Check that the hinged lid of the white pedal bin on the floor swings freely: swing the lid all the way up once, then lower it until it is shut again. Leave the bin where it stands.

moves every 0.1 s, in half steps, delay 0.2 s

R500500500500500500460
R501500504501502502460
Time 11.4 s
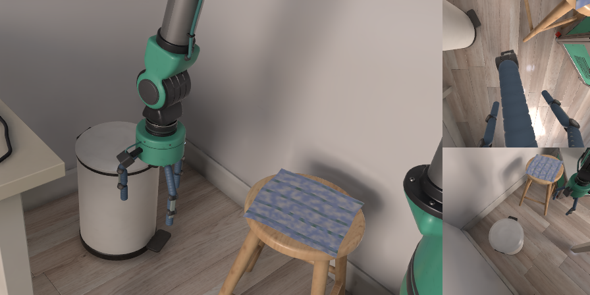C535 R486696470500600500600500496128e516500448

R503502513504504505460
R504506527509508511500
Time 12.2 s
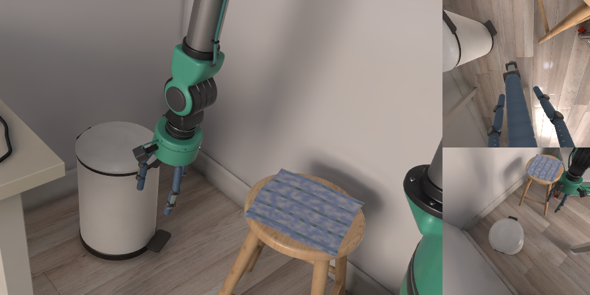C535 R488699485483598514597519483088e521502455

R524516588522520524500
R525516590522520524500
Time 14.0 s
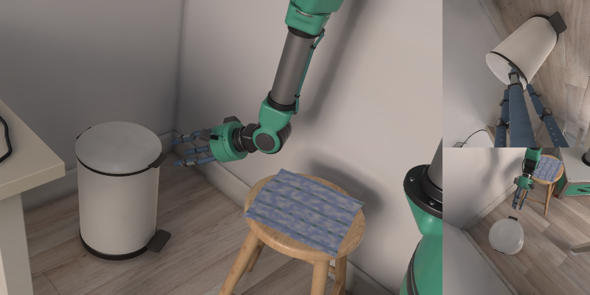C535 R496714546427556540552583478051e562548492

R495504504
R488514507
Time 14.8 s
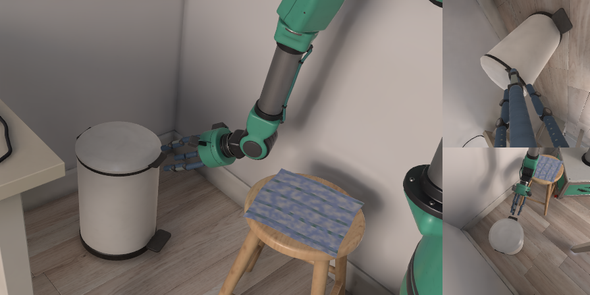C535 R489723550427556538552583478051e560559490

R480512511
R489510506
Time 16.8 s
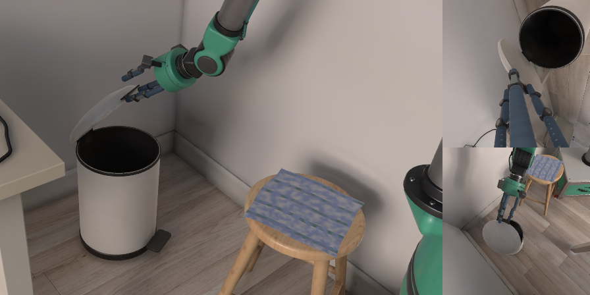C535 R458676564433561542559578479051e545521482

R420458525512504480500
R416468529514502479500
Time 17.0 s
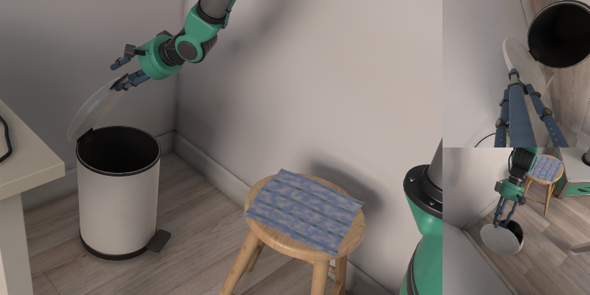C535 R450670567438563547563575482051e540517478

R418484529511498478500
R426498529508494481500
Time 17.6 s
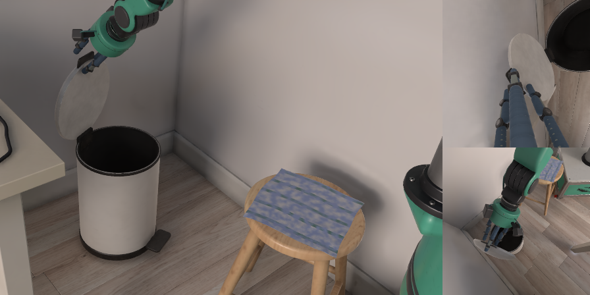C535 R425666576451570551578562491051e528526469

R476508512500496497500
R485502507499498498500
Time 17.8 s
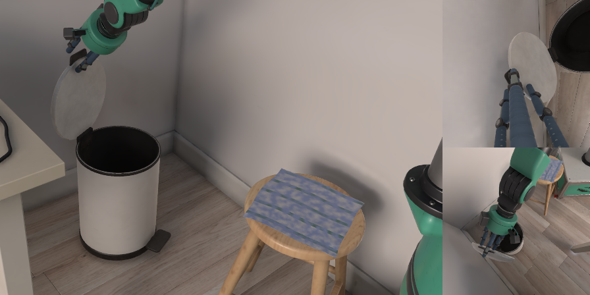C535 R421666578451571551580560493051e526533469

R492502503
hold
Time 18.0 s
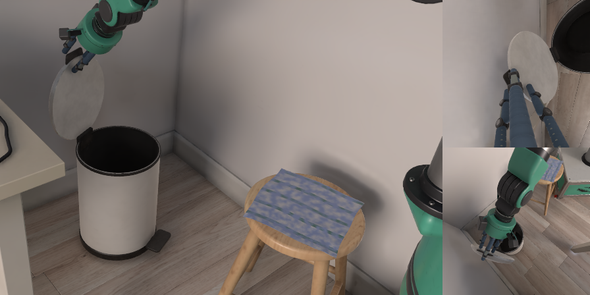C535 R418667579452572550581559493051e526538468

hold
R504498499501500502500
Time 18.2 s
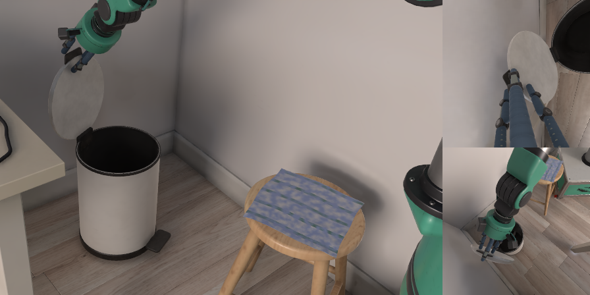C535 R418667580452573549581558493051e526540468

R512498496502502503500
R525498490501504504500
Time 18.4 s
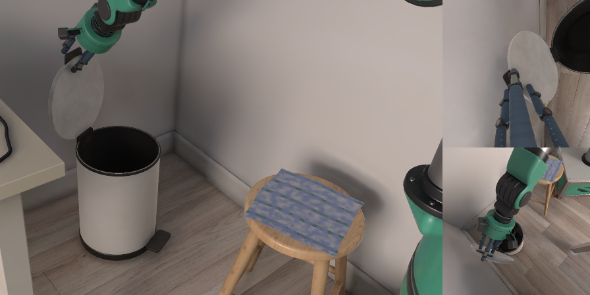C535 R418667580452572549581558493051e526539468

R533498484501504504500
R545500479499506508500
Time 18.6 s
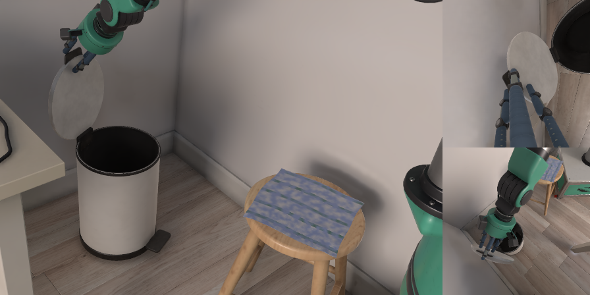C535 R419667579451571551580560493051e526538468

R555504476499506511500
R568508474496506514500
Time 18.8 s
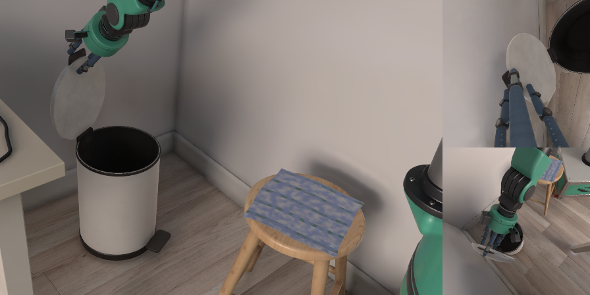C535 R423667577451570552579561492051e526533469

R579514470491506517500
R583520470488504520500
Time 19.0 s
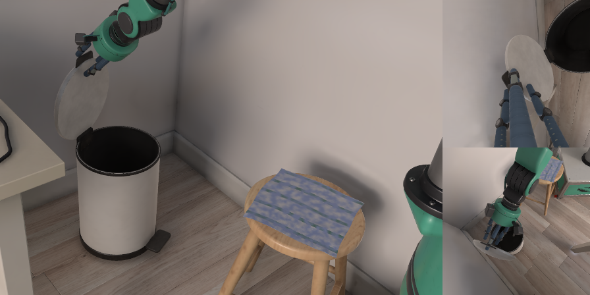C535 R430667574448568553575565490051e528527470

R588528469486500521500
R583532470485498520500
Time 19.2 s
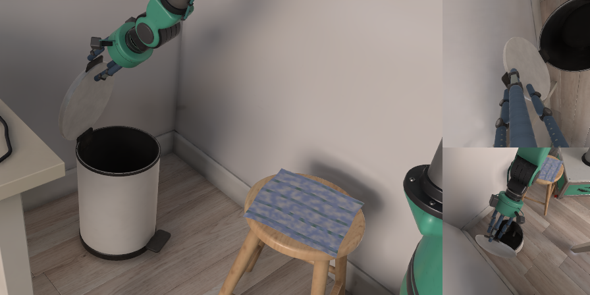C535 R438669571445565551570570486051e531522472

R582538471485496520500
R576546470487492518500
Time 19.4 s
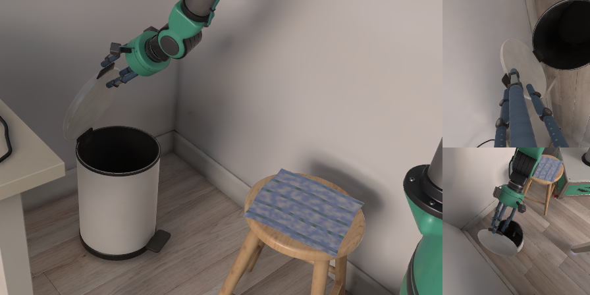C535 R448672568439563548564575483051e536519475

R575556469487490516500
R566566470489492512500
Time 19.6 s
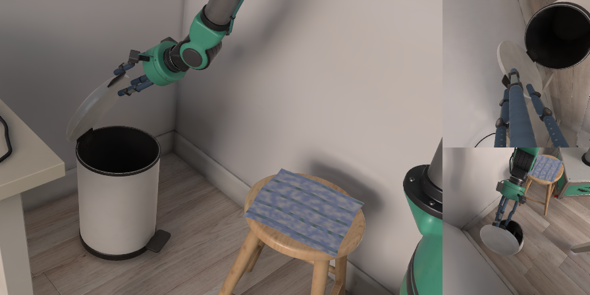C535 R456676565434561544559578480051e541520479

R558576474492494509500
R553582476498496507500
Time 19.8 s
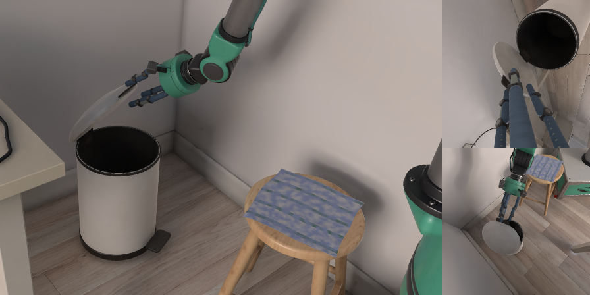C535 R464682562430560539556580478051e547523483

R549586479
R545588482502502503500
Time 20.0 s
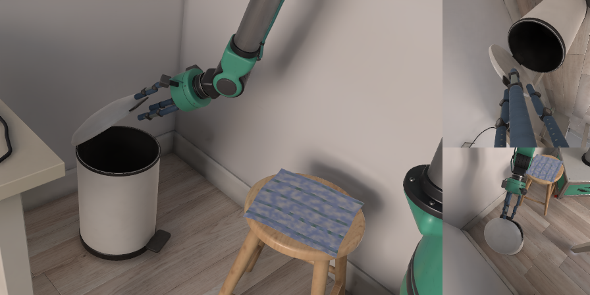C535 R470691559427558536554581477051e551530486

R537588486
R528582488
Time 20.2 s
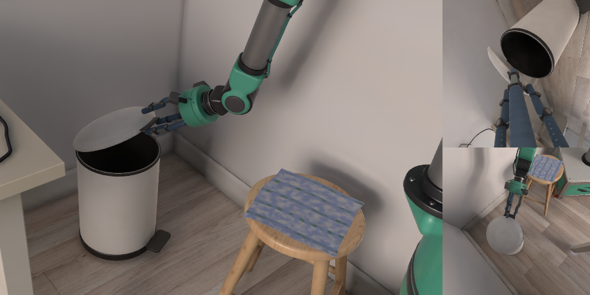C535 R475700557426557536553582478051e553538488

R521572491503502500500
R517564492
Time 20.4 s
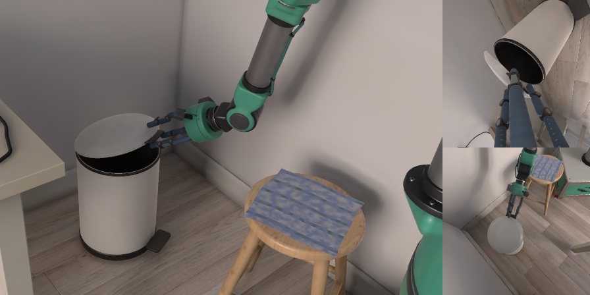C535 R479710555426557537552582478051e555547488

R512558496
R507544499
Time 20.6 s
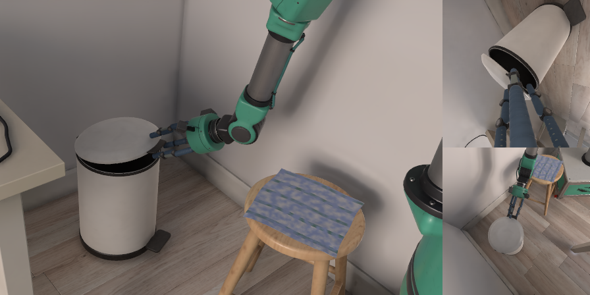C535 R481718554426556537552583478051e556554488

R504534499
R503522498
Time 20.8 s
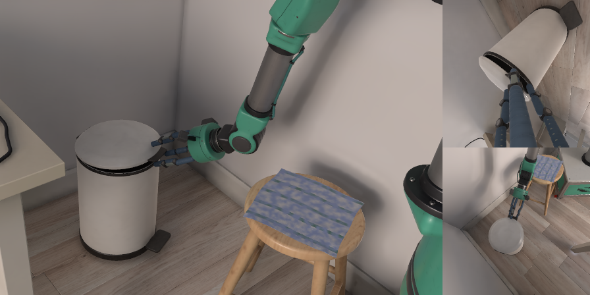C535 R482724554426556538552583478051e557561487

R506512498
hold
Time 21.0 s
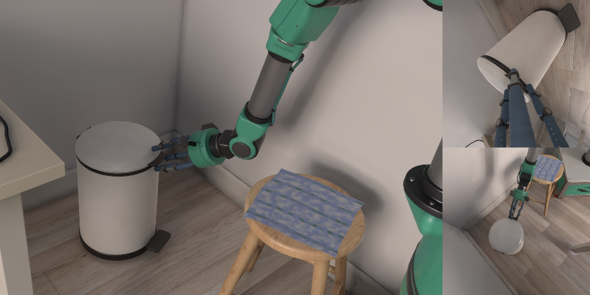C535 R482727554426556538552583478051e558565487

R502500499
Re496500508
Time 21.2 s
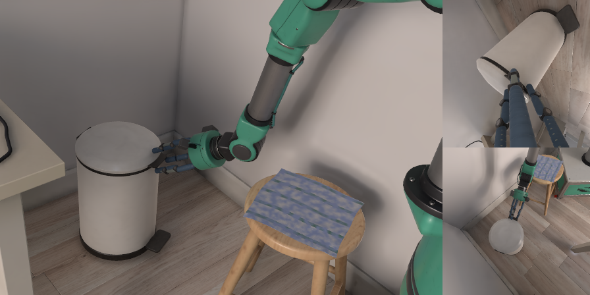C535 R483728554426556538552583478051e558567487

hold
hold
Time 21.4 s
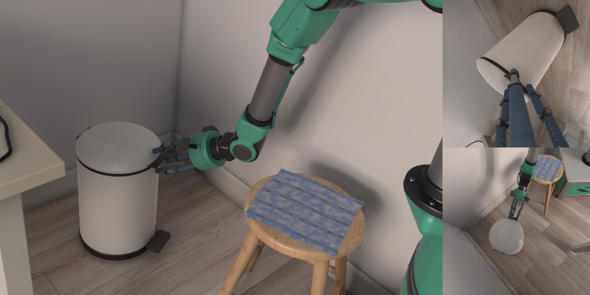C535 R483728554426556538552583478051e558567487

R500498500
hold
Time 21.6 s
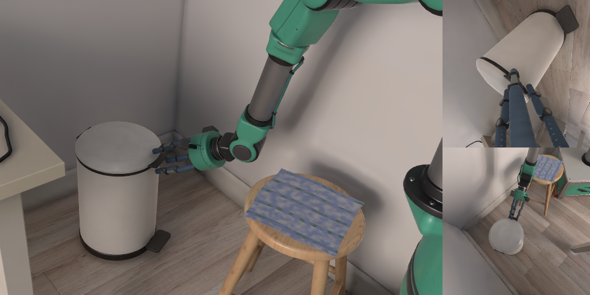C535 R483728553426556538552583478051e558567487

R503498498500500500540
R511494494500500500540
R521484488500502500540
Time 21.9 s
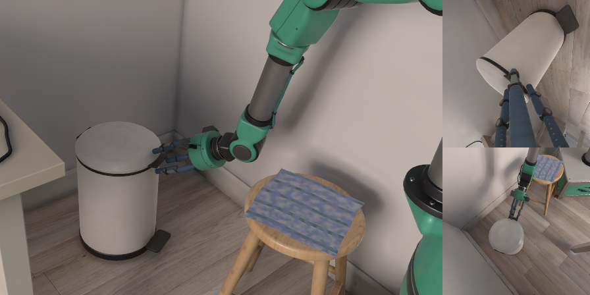C535 R483728553426556538552583478051e558567487

R530470484500502500540
R538456480502502499540
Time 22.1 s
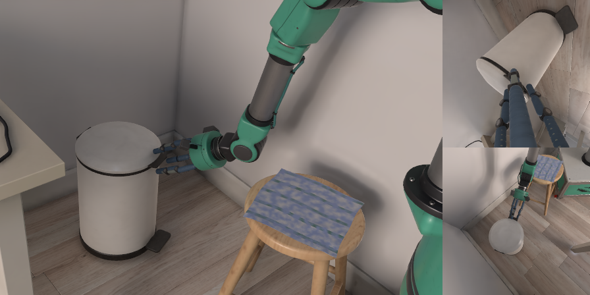C535 R484728553426556538552583478051e559566487

R543444476503502500540
R544440475500502500531
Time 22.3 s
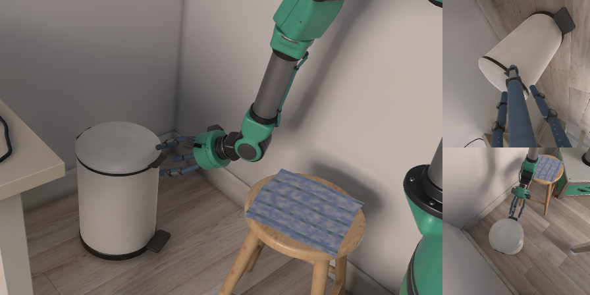C535 R487725551427556539552583478081e559561488

R546442474500500500500e515430519
R537448479e513440520
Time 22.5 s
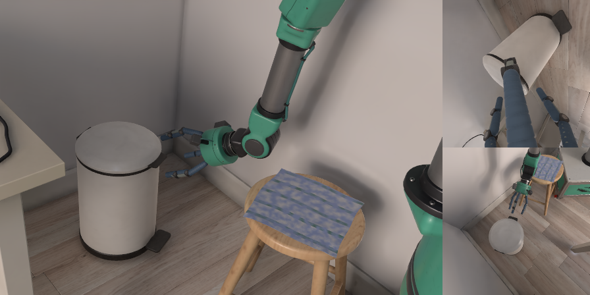C535 R491721549427556540552583478104e561554490

R525468483500500500500
R512480493
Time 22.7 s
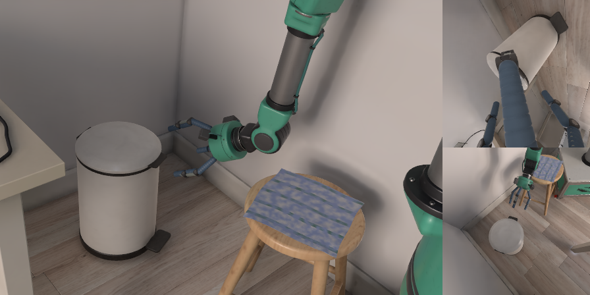C535 R497712546428556541552583478128e562546492

hold
hold
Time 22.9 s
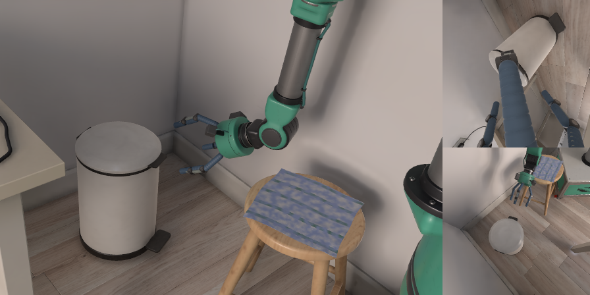C535 R500708544428556541552583478128e563541493

hold
hold
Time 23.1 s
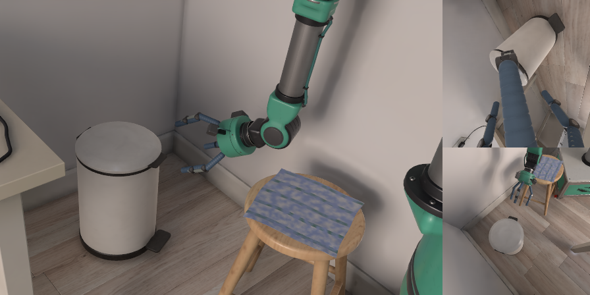C535 R501708544428556541552583478128e563540493

hold
hold
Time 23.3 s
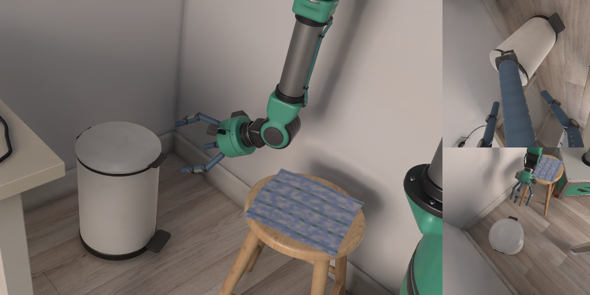C535 R500708544428556541552583478128e564541493

hold
hold
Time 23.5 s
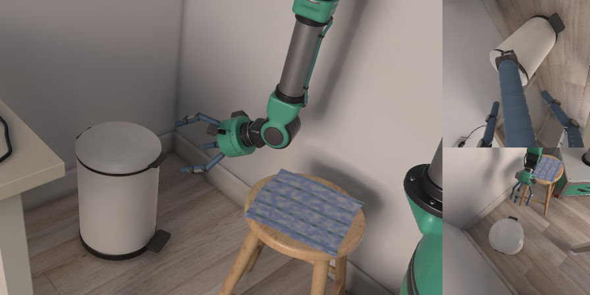C535 R500708544428556541552583478128e564541493

hold
hold
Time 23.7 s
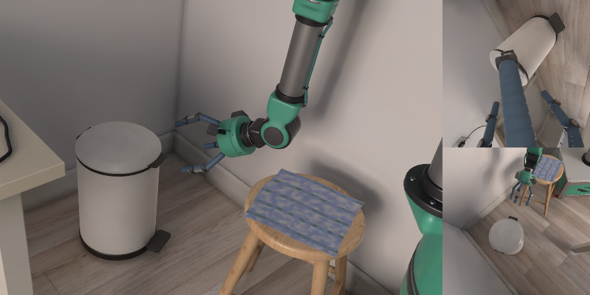C535 R500708544428556541552583478128e564541493

done
